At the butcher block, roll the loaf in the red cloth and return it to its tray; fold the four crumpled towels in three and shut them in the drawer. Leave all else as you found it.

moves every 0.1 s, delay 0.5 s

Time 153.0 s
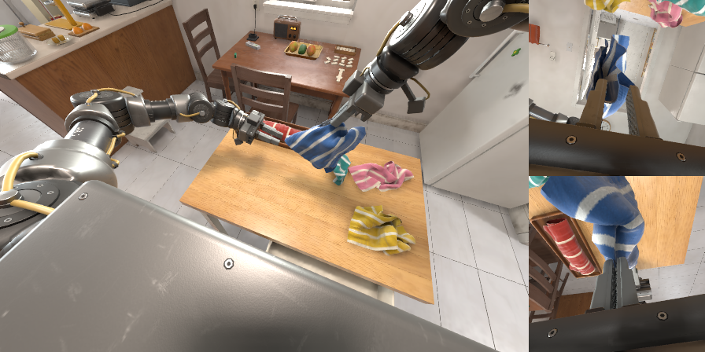C558 R546578340472594521461508408003e611510284 L515609356591520464537500593024e400573343

L512501495e508503503
L512501494e507503502
L511502495e507503502
L510502495500500500497e507502502
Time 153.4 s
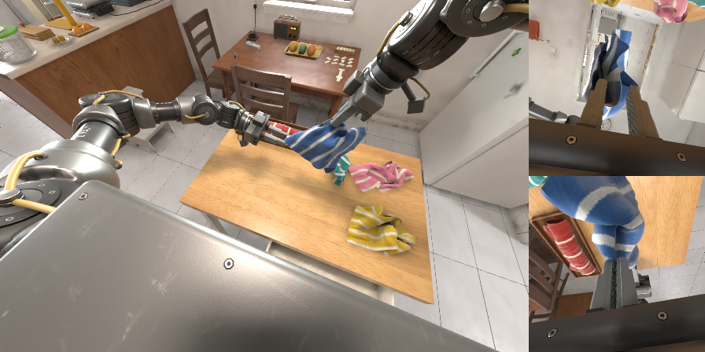C558 R546578340472594521461508408003e611510284 L520608354591518463537500593024e403575343

L508502496
L505501497
hold
L501500499
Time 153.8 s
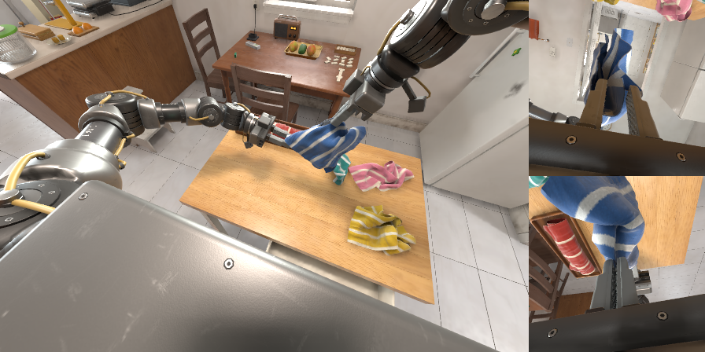C558 R546577340472594521461508408003e611510283 L525608351591517463537500593024e406575345

L500500500500500500493
hold
L500499500500500500494
hold
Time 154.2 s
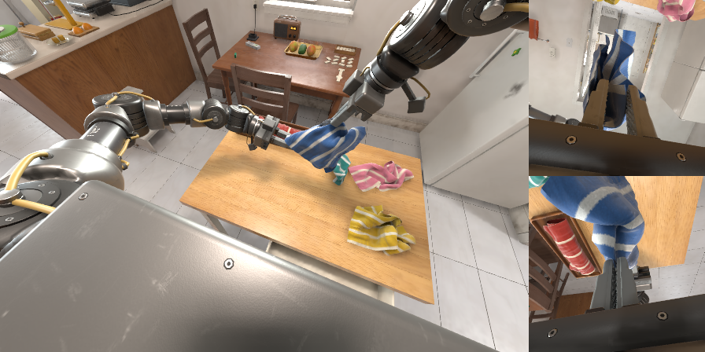C558 R546578340472594521461508408003e611510284 L527609350591517463537500593021e408576345

hold
hold
L500500500500500500495
hold
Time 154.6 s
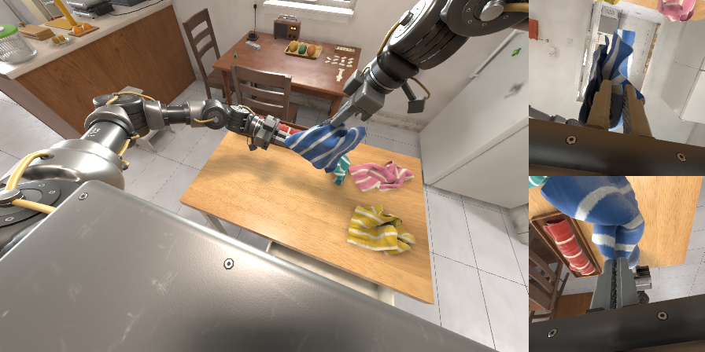C558 R546578340472594521461508408003e611510284 L527609350591517463537500593014e408576345

hold
hold
hold
hold
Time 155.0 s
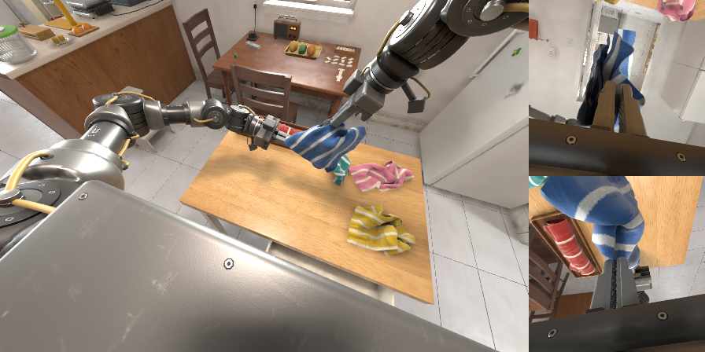C558 R546578340472594521461508408003e611510284 L527609350591517463537500593002e408576345

hold
hold
hold
hold
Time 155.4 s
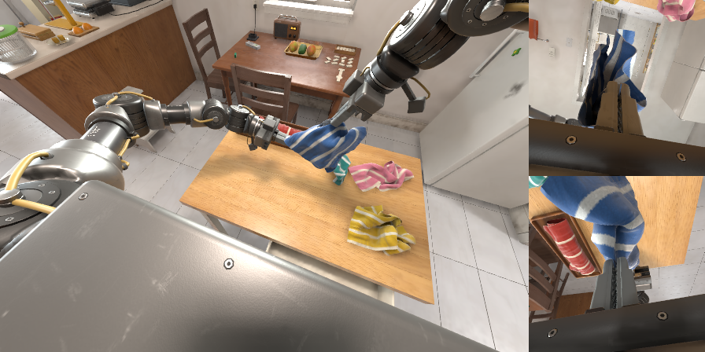C558 R546578340472594521461508408003e611510284 L527609350591517463537500593002e408576345

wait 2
R502500499501500503500 L493491501502500505500
R504500498502499506500 L486483503504500510500
R506500497502499508500 L482476505505500513500
R506500497502499508500 L483477503505500514500
R504501498502500508500 L485476503506500514500
R503502499502500508500 L487477503506500514500
R501503500502499508500 L490477503505501514500
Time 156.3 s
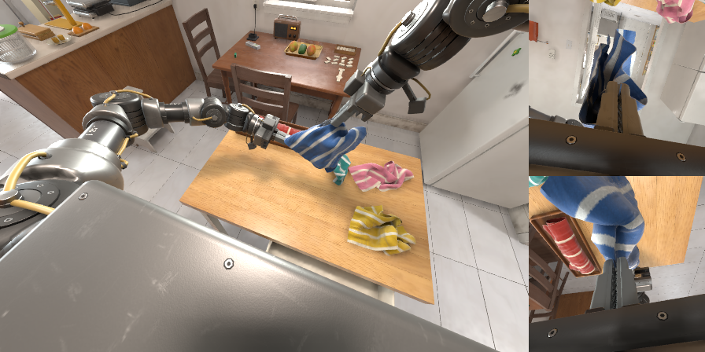C558 R546578340470593521461508408003e612510283 L526607350591521464537500593002e408575345

R501503500502499507500 L493477502505501514500
R500505500502499508500 L497475501505500513500
R499507500502500508500 L500474500506500513500
R498512501502499509500 L502473499506500514500e518460505
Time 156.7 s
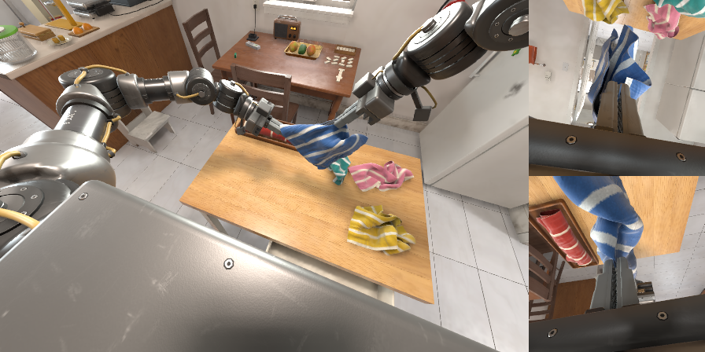C558 R548578339459588523461506408003e621517279 L519597352585542467537500593002e402558347

R497515502502499508500 L503472500506500514500e522457504
R498518502502499508500 L504472500505500514500
R498517501502500508500 L504472499505500514500
R498517501502500509500 L504474499505500514500
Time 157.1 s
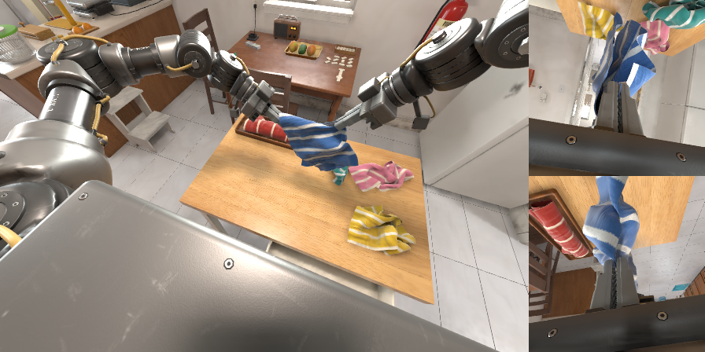C558 R548580339450583525461504408003e626523277 L517588353576558470537500593002e405546348

R498515501502499509500 L504476499506500514500
R498512501502499509500 L504481499505500514500
R498508501502499508510 L503484500505500514500
R499504501501500505509 L502489500505500513500
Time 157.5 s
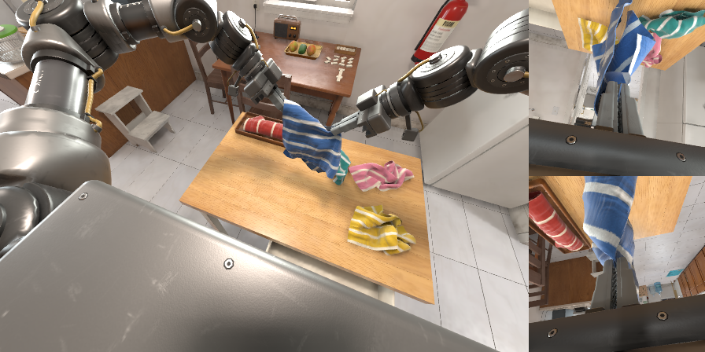C558 R547585340442577526462503408003e629530276 L518579353565571474537500593002e411534349

R500501500500500502520 L501491500505501512500
R499500499500500500500 L501493500505500511500
R499500499500500500523e501496499 L500495500505500511500
R499500500 L501496500505500511500e525474489
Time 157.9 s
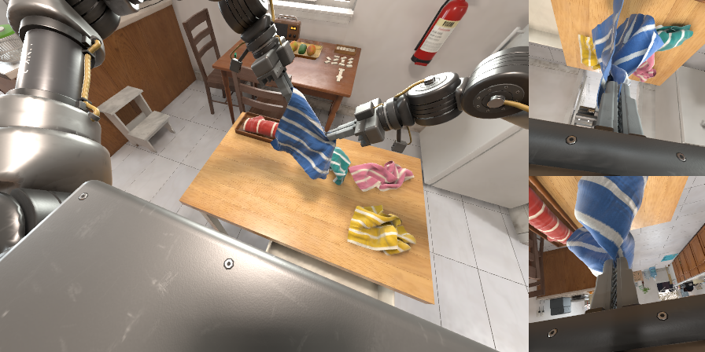C558 R546591340432568528463500407003e634542273 L520570353549585480537500593002e425516349

L501496500504500511500e525471486
L500495501504500511500e525473485
L499495501504500510500e523476485
R501501499 L499494501503500507500e516481487
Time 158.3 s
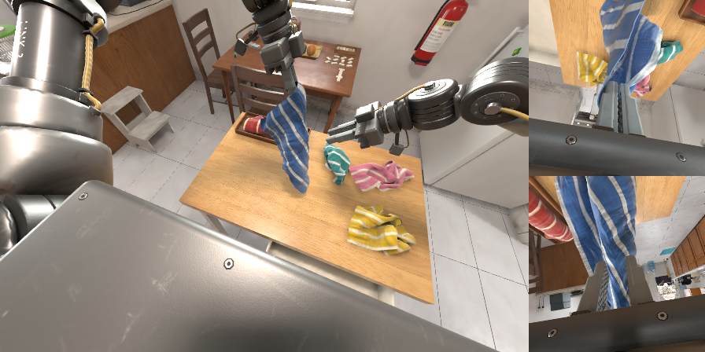C558 R546591340431567528463500407029e635543273 L520567353537592485537500593002e433509347

R501502499 L499493500e508486490
R503505499 L499492500e502491493
R504507499 L499492500
R507511498 L500492500
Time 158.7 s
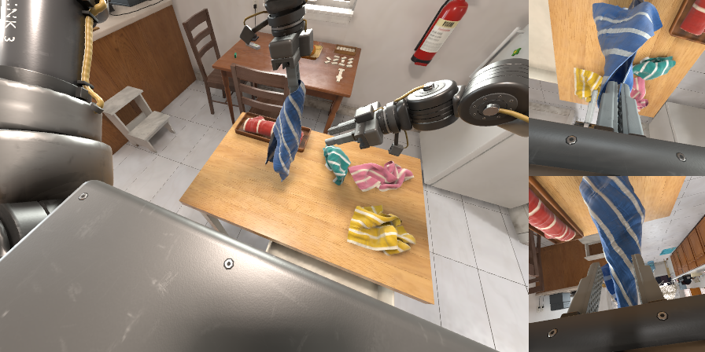C558 R546591341431567528463500407036e634542273 L520566353523597490537500593002e442499342

R509513497 L500493499
R511516496 L501494499
R512518496 L500496500
R513521495 L500498500
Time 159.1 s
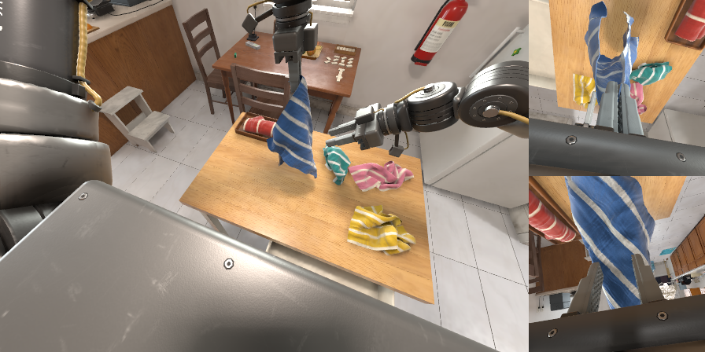C558 R547592340431567528463500407036e635542272 L520563353519598492537500593002e447493338

R514523495
R515525495
R516525495
R512518496
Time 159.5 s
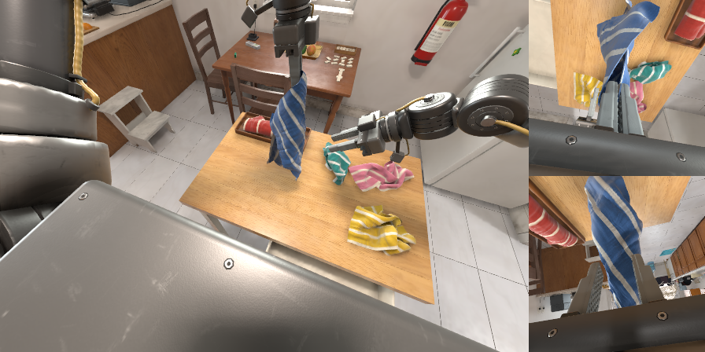C558 R550598339431567528463500407036e637545270 L520560353519598492537500593002e447492337

hold
hold
hold
hold
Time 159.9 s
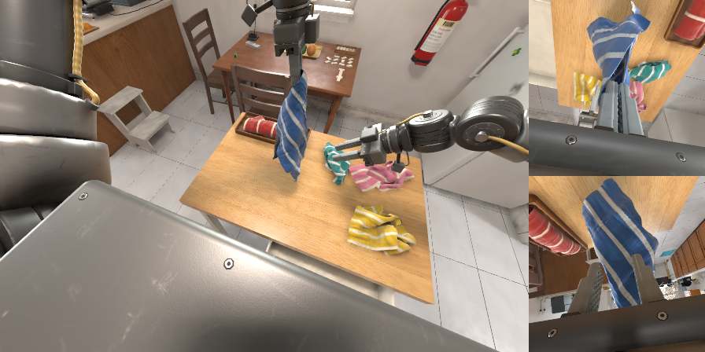C558 R556607337431567528463500407036e639551267 L520560353519598492537500593002e447492336

L500499500
hold
hold
hold
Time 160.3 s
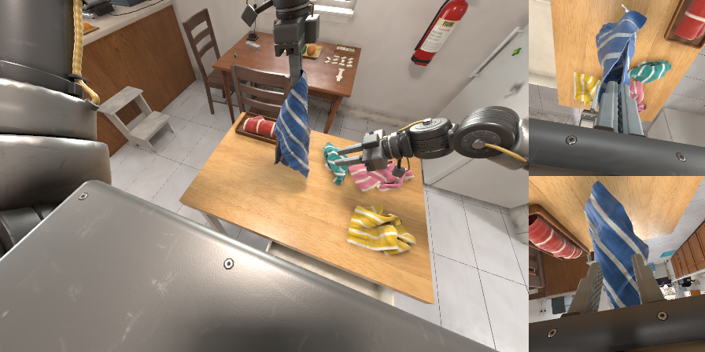C558 R558610337431567528463500407036e640553265 L520560353519598492537500593002e447492337

hold
hold
hold
hold
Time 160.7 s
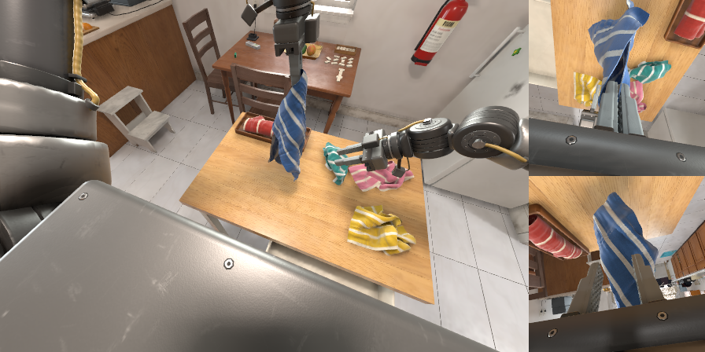C558 R558610337431567528463500407036e640553265 L520560353519598492537500593002e447491336

hold
hold
hold
hold
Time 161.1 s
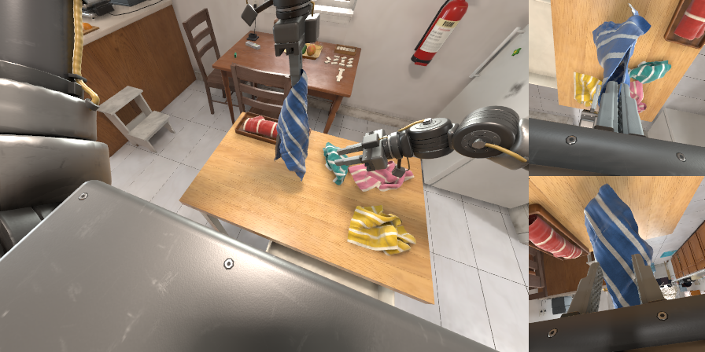C558 R558610337431567528463500407036e640553265 L520560353519598492537500593002e447491336

hold
hold
hold
hold
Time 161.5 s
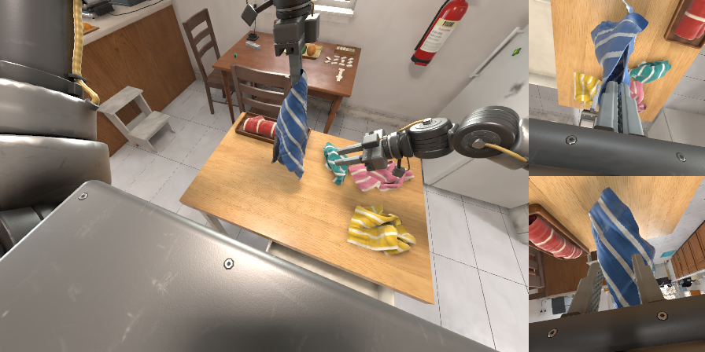C558 R558610337431567528463500407036e640553265 L520560353519598492537500593002e447491336

hold
hold
hold
hold
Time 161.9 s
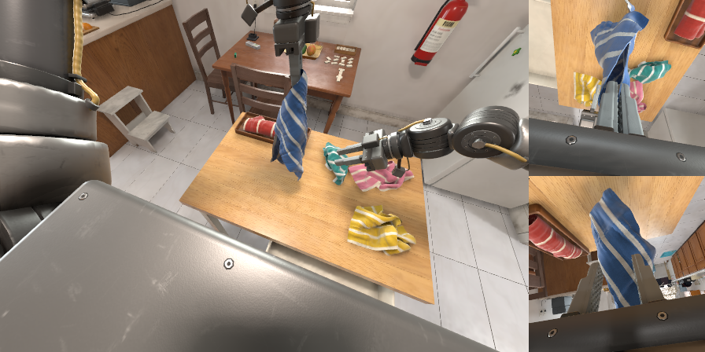C558 R558610337431567528463500407036e640553265 L520560353519598492537500593002e447491336

hold
hold
hold
hold
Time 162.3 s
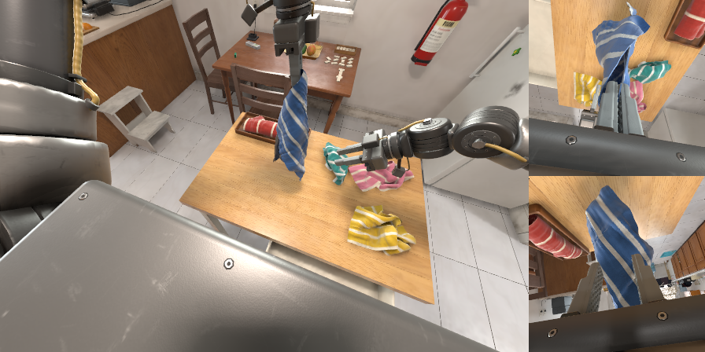C558 R558610337431567528463500407036e640553265 L520560353519598492537500593002e447491336

hold
hold
hold
hold
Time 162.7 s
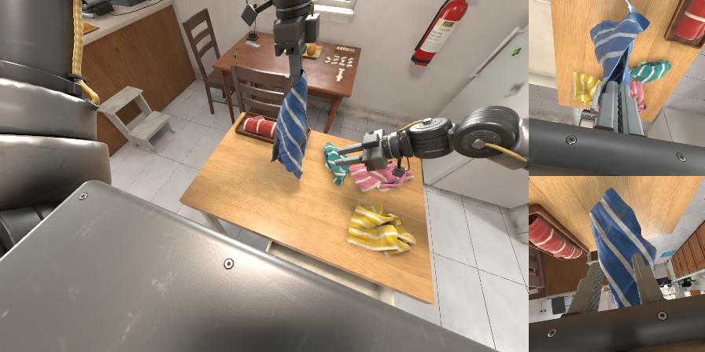C558 R558610337431567528463500407036e640553265 L520560353519598492537500593002e447491336

hold
hold
hold
hold
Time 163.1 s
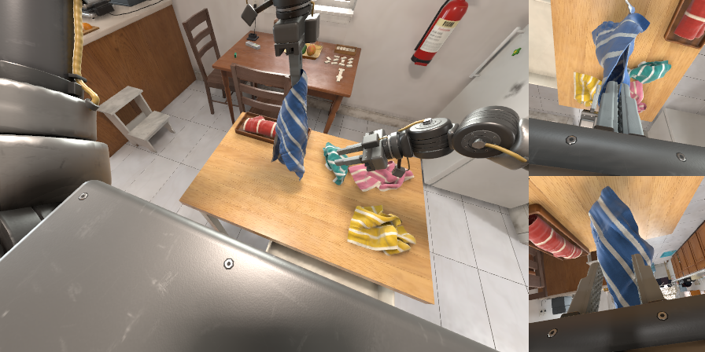C558 R558610337431567528463500407036e640553265 L520560353519598492537500593002e447491336

hold
hold
hold
hold
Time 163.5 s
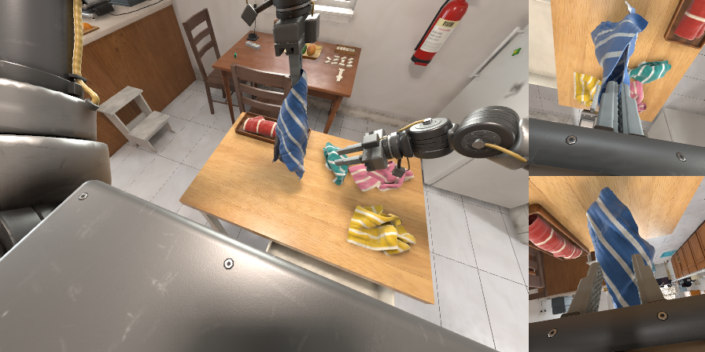C558 R558610337431567528463500407036e640553265 L520560353519598492537500593002e447491336

hold
hold
hold
hold
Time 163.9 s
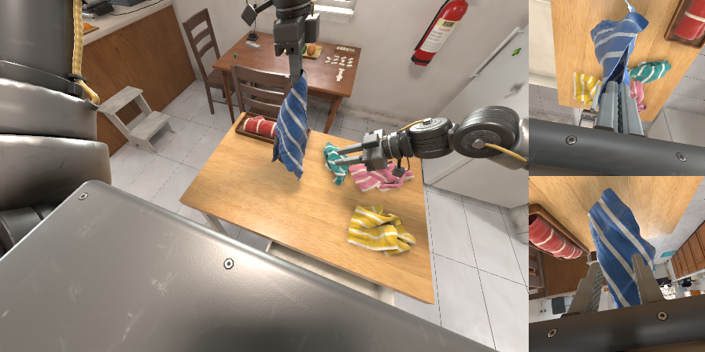C558 R558610337431567528463500407036e640553265 L520560353519598492537500593002e447491336

hold
hold
hold
hold
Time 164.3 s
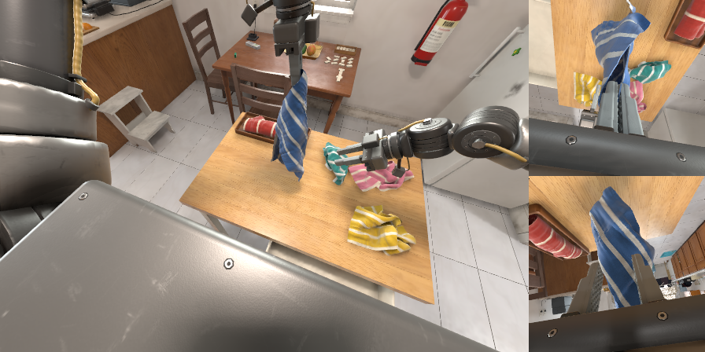C558 R558610337431567528463500407036e640553265 L520560353519598492537500593002e447491336

hold
hold
hold
hold
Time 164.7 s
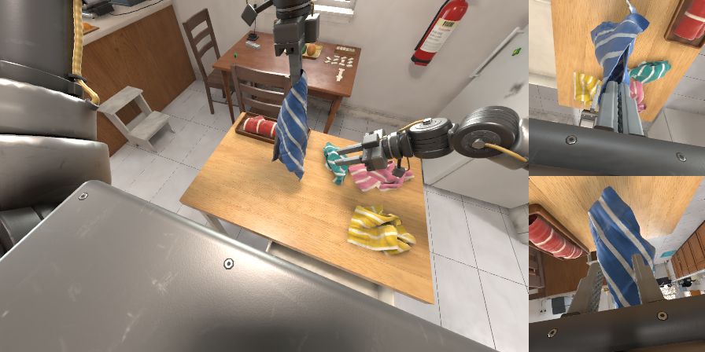C558 R558610337431567528463500407036e640553265 L520560353519598492537500593002e447491336

hold
hold
hold
hold
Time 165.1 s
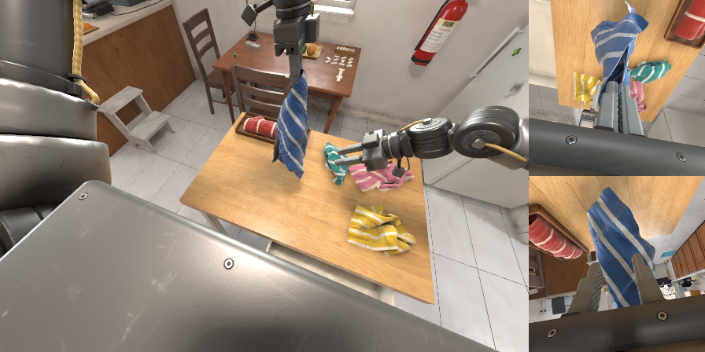C558 R558610337431567528463500407036e640553265 L520560353519598492537500593002e447491336

R498502500501500501500 L499500500502508499500
R497505500501500503500 L498499501503515499500
R497507500501500504500 L498498502504520498500
R497507500502500504500 L498498502504520499500
R497506500502500504500 L498499502504520499500
R496507500502500504497 L498498501504520498500
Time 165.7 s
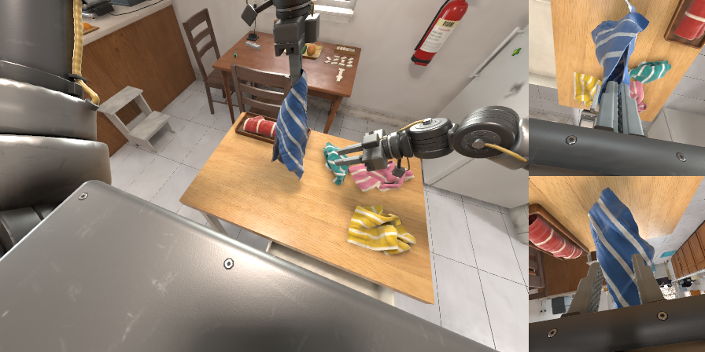C558 R558610337431567528463500407036e640553265 L520560353519598492537500593002e447491336

R496506500502500504497 L498498501504520498500
R496507500502500504500 L497499502504521498500
R496506500502500504500 L497499502504521499500
R497507500501500504500 L498499502504520499500
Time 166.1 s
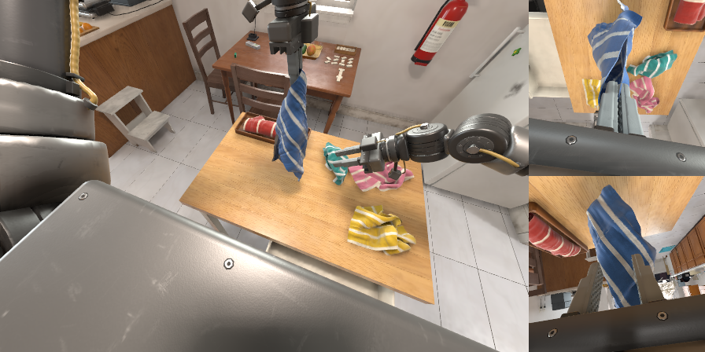C558 R557612337428563529463500407036e641557264 L519560354519598492557495582002e446490336

R497506500501500504500 L499499501504520498500e499493495
R497506500502500504500 L499499501504520498500
R496506500502500504500 L498499501504520498500
R496506500502500504500 L498499501504520499500
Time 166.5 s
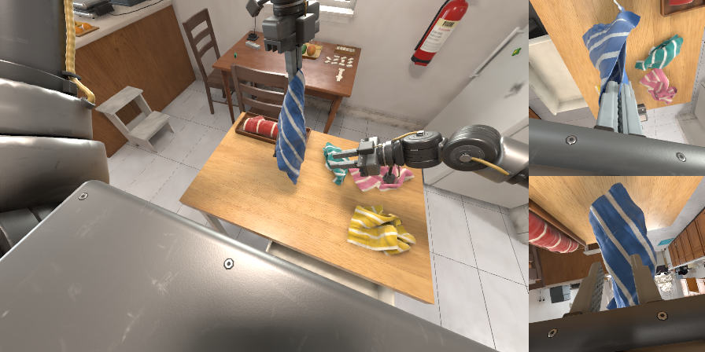C558 R555615337425558531463500407033e641562263 L519559354519598492579489561002e446489335

R496507500501500504500 L498500502504520499500
R496506500502500504500 L498500502504521498500
R497507500502500504500 L498500501504521498500
R497506500502500505500 L498500501504521498500
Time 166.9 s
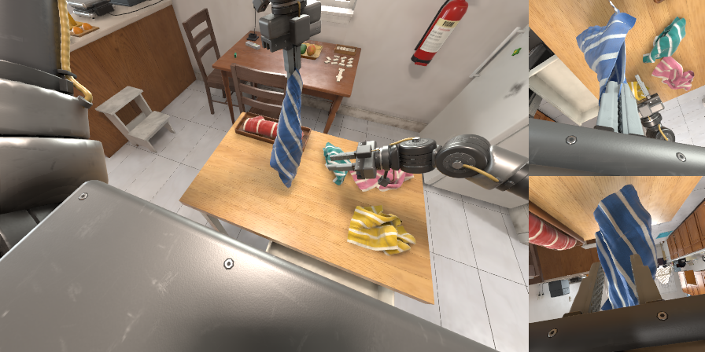C558 R554617337422554531463500407033e641565262 L518559355519598492590485540002e445487333

R496506500501500504500 L498500501504520499500
R496506500501500504500 L498500501504520498500
R496507500502500504500 L499499502504521498500
R497507499502500504497e499508498 L498499502504521498500
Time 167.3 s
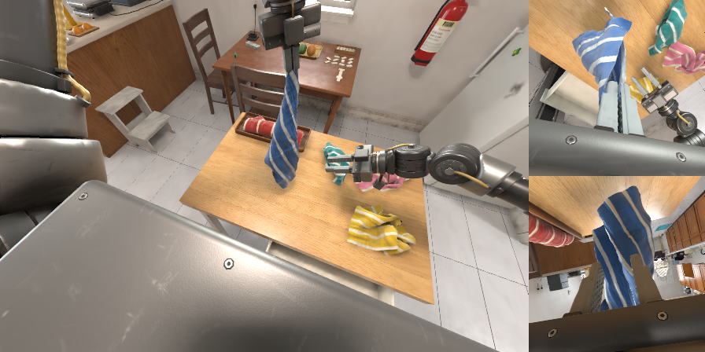C558 R553620337419549532463500407033e640569261 L517559356519598492597482514002e445486332

R497506500502500504500 L498499502504521499500
R497506500501500504500 L498500501504521499500
L499500501504521498500
L499500501504520498500e500494495
